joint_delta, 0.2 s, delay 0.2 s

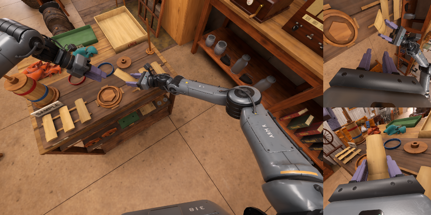R joints 68 16 -104 63 7 16 -97, 648 113 981, 37 89 -27, 90 -42 -14, 53. L joints 102 39 -112 67 -62 48 -59, 602 230 1095, -6 -60 -80, -8 -80 60, 34. Torso joints 486. Base. Camera 215 -8 1593, 36 -5 -93, -14 -99 0

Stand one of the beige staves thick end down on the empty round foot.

R411438573305655843442489 L498414496414503527516500 B500500500
